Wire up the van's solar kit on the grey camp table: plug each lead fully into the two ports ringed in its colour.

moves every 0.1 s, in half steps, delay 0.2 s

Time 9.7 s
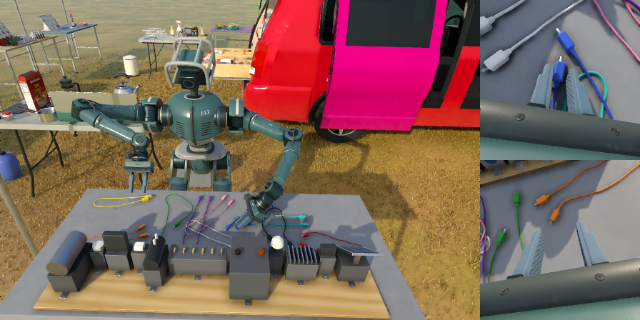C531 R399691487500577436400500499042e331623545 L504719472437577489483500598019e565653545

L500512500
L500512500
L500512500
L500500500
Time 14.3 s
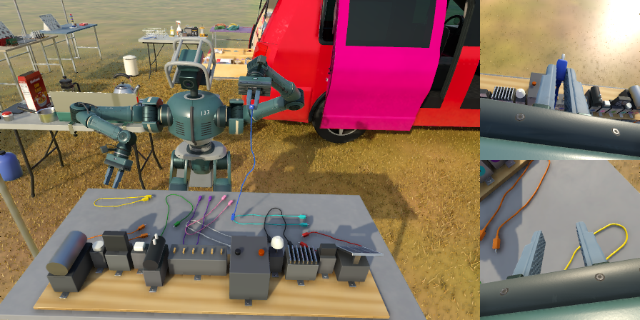C531 R367690496472577442410500543042e317636565 L512585469490536407401500511012e563609559

R497504500 L501490499
hold
L500504500500500500500
hold
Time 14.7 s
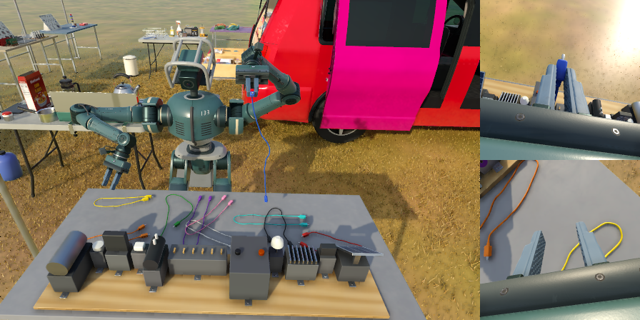C531 R363693497468576444413500549042e316637565 L512574469499531405400500501012e558604559

hold
L500500500
hold
hold
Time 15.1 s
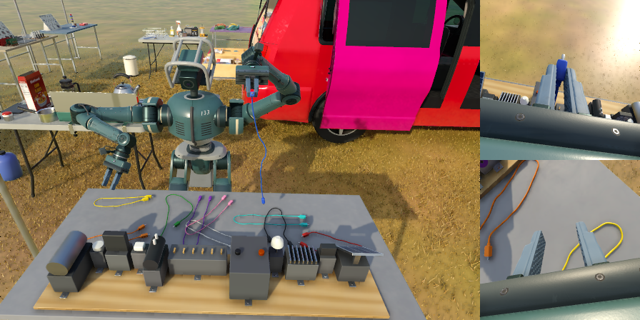C531 R363693497468576444413500549042e316637565 L512575469499531405400500501012e559604559

hold
hold
hold
B499498500
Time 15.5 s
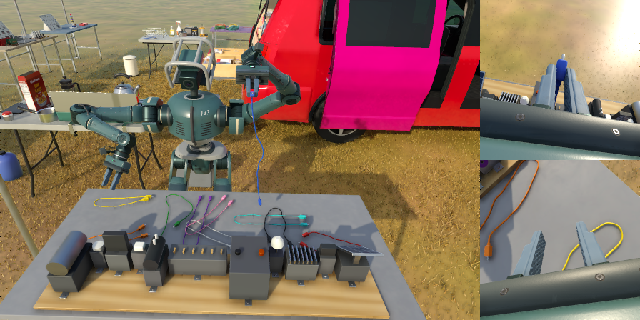C531 R363693497468576444413500549042e316637565 L512574469499531405400500501012e559604559

B498491499
B496483498
B494476497
B493473497
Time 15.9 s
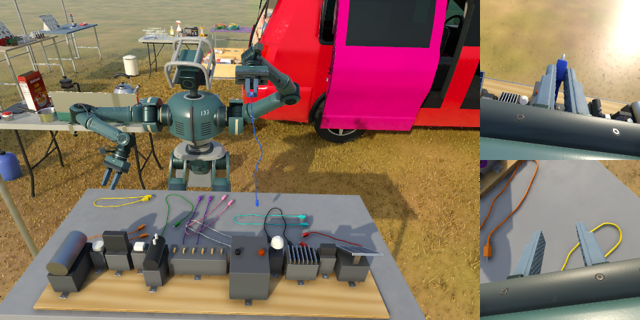C531 R362693497468576444413500549042e315637565 L511575469499531405400500501012e557604559

B493475497
B494480497
B497487498
hold
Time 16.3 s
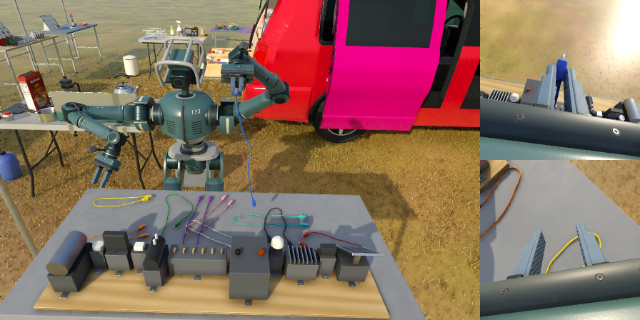C531 R350693501468576444414500550042e304637569 L498574472498531405400500502012e546604561

hold
hold
hold
hold
